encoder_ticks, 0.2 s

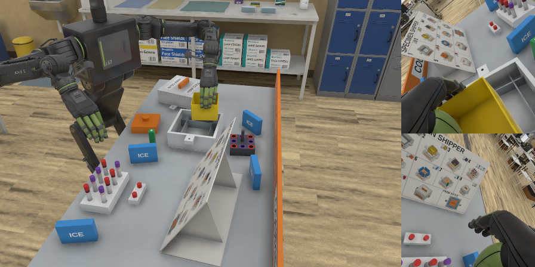R joints 113 81 -98 110 80 -70 31, 468 -392 297, 0 1 -100, 100 0 0, 96, tips 15 -12 123, 21 106 124, 4 106 125, -13 107 122, -28 104 102. L joints 80 54 -81 105 90 -55 -7, 488 151 183, -2 -2 -100, -56 83 -1, 96, tips 15 17 121, 21 -112 121, 4 -110 124, -13 -110 120, -28 -102 103. Torso joints 465. Base. Camera 1288 -823 865, -53 63 -57, 77 64 -1
3332,2974,934,3302,2960,1249,2400,96,15,-12,123,21,106,124,4,106,125,-13,107,122,-28,104,102,2957,2660,1121,3238,3074,1427,1971,96,15,17,121,21,-112,121,4,-110,124,-13,-110,120,-28,-102,103,465,0,0,2048

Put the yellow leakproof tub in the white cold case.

3334,2974,936,3302,2961,1247,2400,96,15,-12,123,21,106,124,4,106,125,-13,107,122,-28,104,102,2951,2597,1095,3224,3075,1447,1939,96,13,2,124,21,-96,127,4,-102,125,-12,-106,121,-28,-103,103,464,0,0,2048
